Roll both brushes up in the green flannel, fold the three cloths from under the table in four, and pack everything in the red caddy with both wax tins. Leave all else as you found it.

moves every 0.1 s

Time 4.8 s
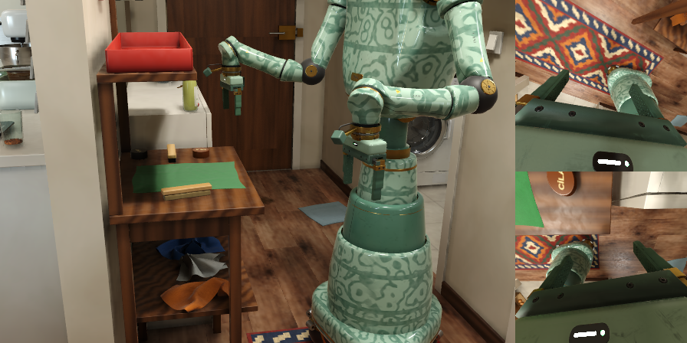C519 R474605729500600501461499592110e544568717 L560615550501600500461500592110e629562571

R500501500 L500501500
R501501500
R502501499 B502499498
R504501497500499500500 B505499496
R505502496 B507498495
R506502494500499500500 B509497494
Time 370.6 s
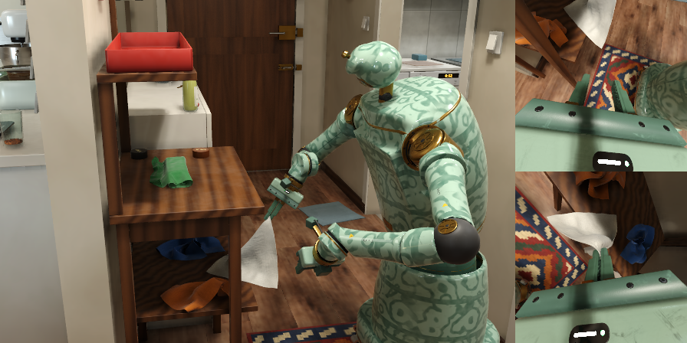C519 R506679655445583487417448518002e546650733 L532683578474569568595505531041e599622497

R512483483510489496500 L497505500510503502500
R509483483509490496500 L497505499509503502500
R507483484508491497500 L497505500509503502500
R506482484506492498500e475491476 L498505501509503501500
R506482484504494498500e470481480 L498505500509503501500
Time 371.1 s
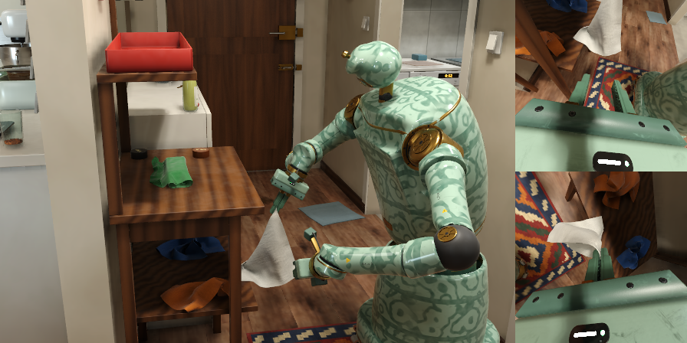C519 R510669646452587490413451497002e535651719 L531685578477556580596503526041e600627498

R505482485503495498500e467472483 L498505500509503501500
R505482486502496498500e466466485 L498505500508502501503
R505482487502496498500e468462485 L497505500508502501500
R505482487502496498500e472461485 L497505500508502501500
R504483487503496498500e476461485 L498505501507502501500
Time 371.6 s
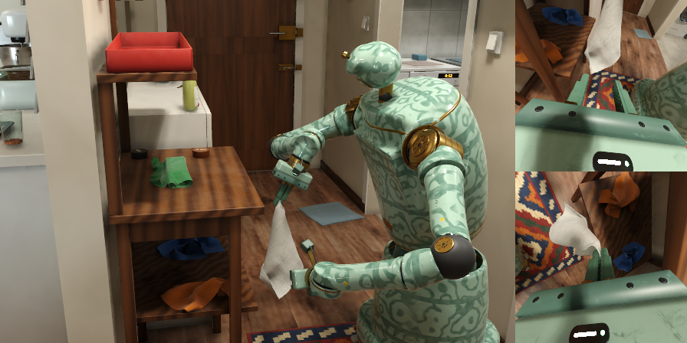C519 R512659639455589491412454489002e519634710 L529688578479543588597501523044e599633501

R504484488502497498500e480463485 L498504500506502501500
R504485489502497498500 L498504500506502502500
R503486489502497498500 L498504500506502501500
R502486490502497499500 L499504500506501501500
R502488491501498499500 L499503500505501501500e501511506
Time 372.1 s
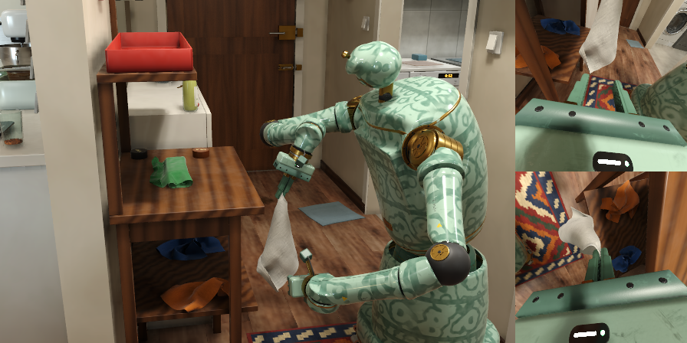C519 R513651633458590492411457483002e511620703 L528689578481532593598500520044e599638504

R502493495
R501498498500499500500
L500501501
hold
hold
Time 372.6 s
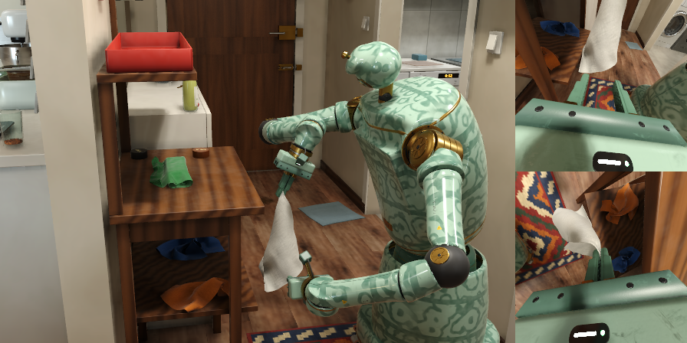C519 R514650632458591491411457483002e510617701 L528690578482531593598500519044e599641505

hold
hold
hold
hold
hold
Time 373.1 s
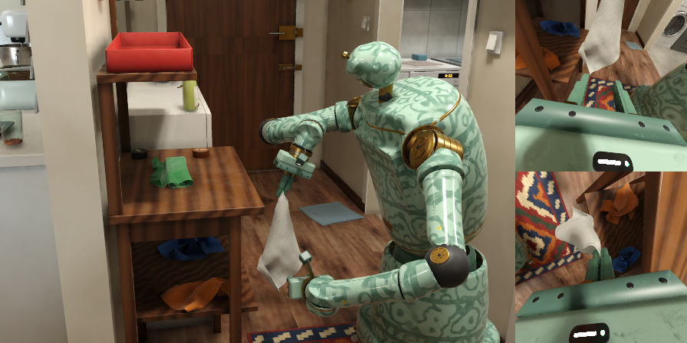C519 R514650632458590491411457483002e510617701 L528690578482531593598500519044e599641505

hold
hold
hold
hold
hold
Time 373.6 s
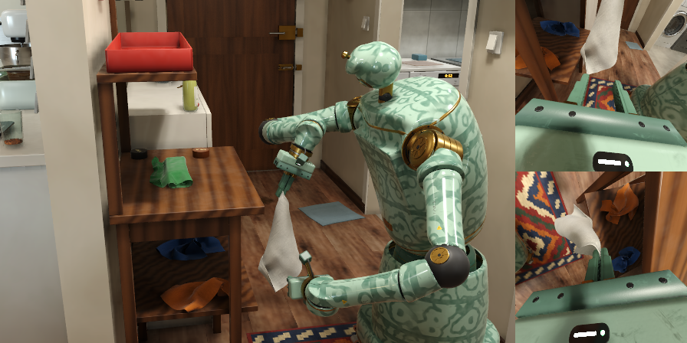C519 R514650632458590491411457483002e510617701 L528690578482531593598500519044e599641505

hold
hold
hold
hold
hold
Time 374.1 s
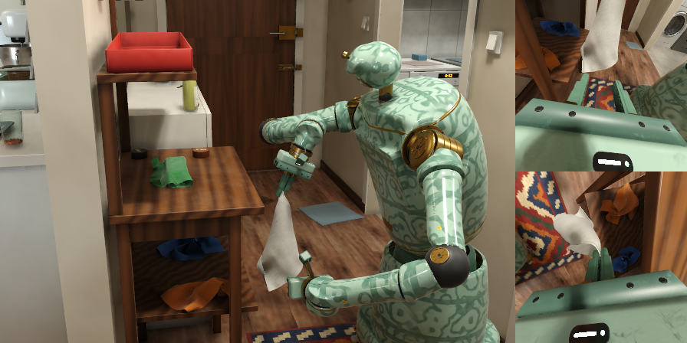C519 R514650632458590491411457483002e510617701 L528690578482531593598500519044e599641505

hold
hold
hold
hold
hold
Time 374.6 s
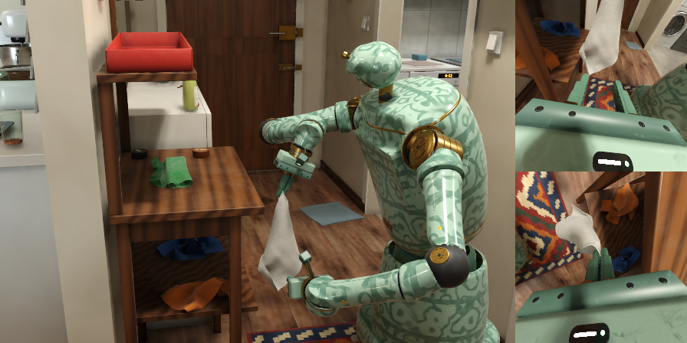C519 R514650632458590491411457483002e510617701 L528690578482531593598500519044e599641505

hold
hold
hold
hold
hold
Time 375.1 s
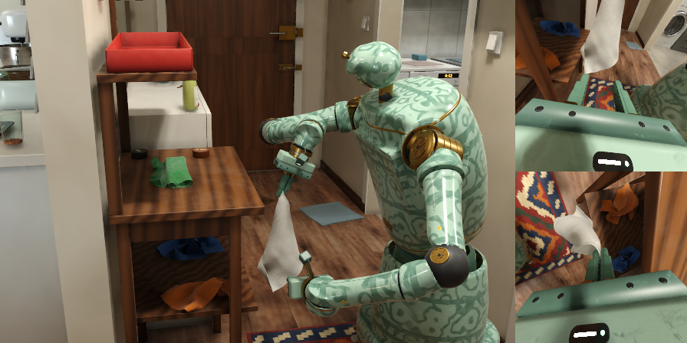C519 R514650632458590491411457483002e510617701 L528690578482531593598500519044e599641505

hold
hold
hold
hold
hold
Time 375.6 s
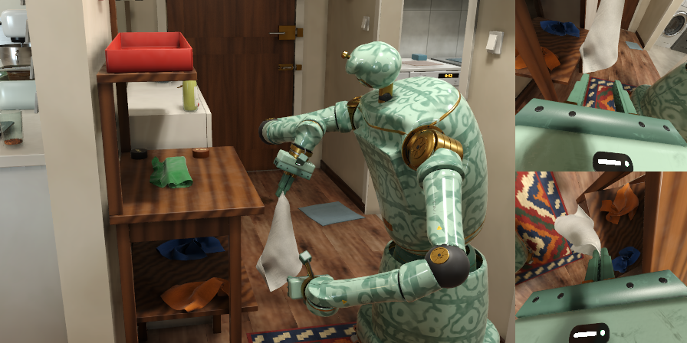C519 R514650632458590491411457483002e510617701 L528690578482531593598500519044e599641505

hold
hold
hold
hold
hold
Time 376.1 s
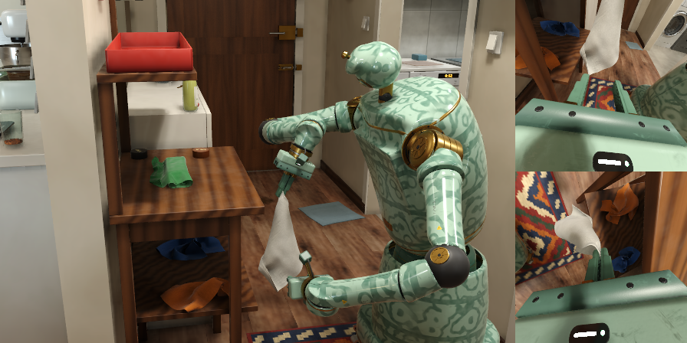C519 R514650632458590491411457483002e510617701 L528690578482531593598500519044e599641505

R501500501500503499500
R501500501500506497500
R502499501501508497500
R502499501501509497500
R502499501500509496500
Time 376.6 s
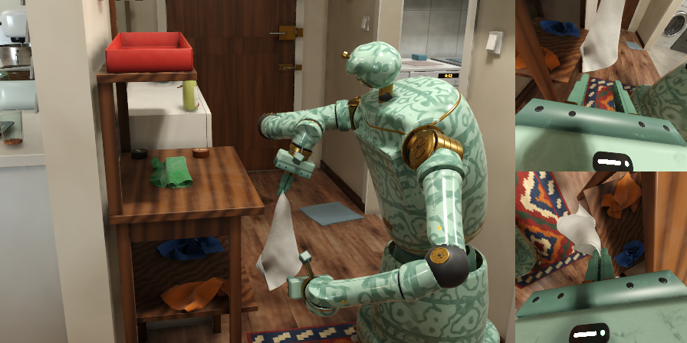C519 R514649632462592497408461494002e509612699 L528690578482531593598500519044e599641505

R502499501500510496500
R502499501500511496500e498489496
R502499501501511496500
R502499502501511495500
R502499502500512495500
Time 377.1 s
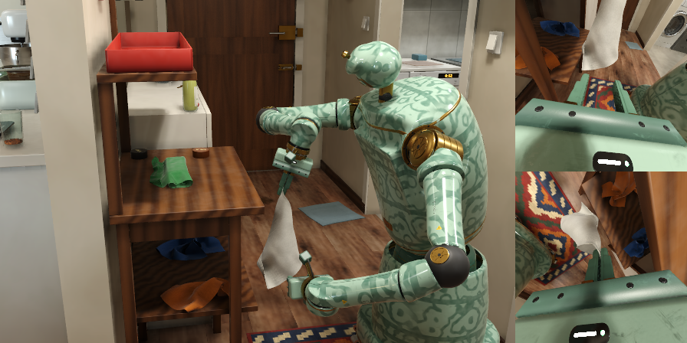C519 R515648633469595504406469512002e508607697 L528690578482531593598500519044e599641505

R503499502500513495500
R503498502500514495500
R502498501500514495500
R502498501500514494500
R502499502501514494500e500492498
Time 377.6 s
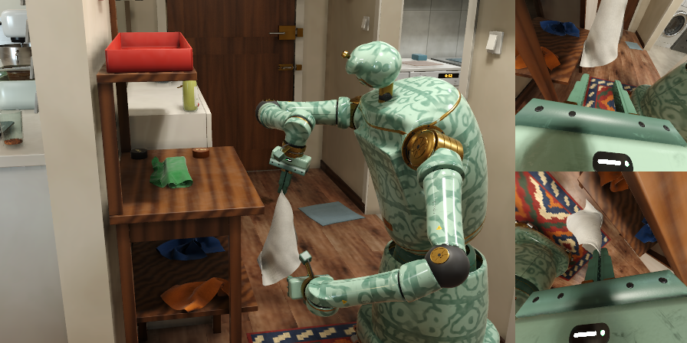C519 R516647633479597510408477533002e508600696 L528690578482531593598500519044e599641505

R503499502501515494500
R503498502500515495500
R503498502500516495500
R502498502500516494500
R502499501501516494500
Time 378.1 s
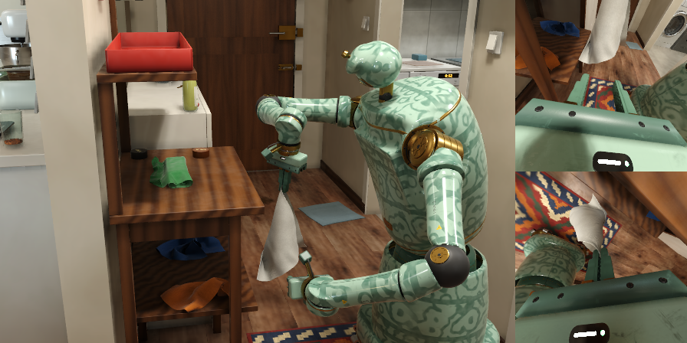C519 R517646634494599515421487560002e508596696 L528690578482531593598500519044e599640505

R502498502501516494500e500495502
R503498502500516494500
R503498502500516494500
R502498502500516494500
R502498502500517494500
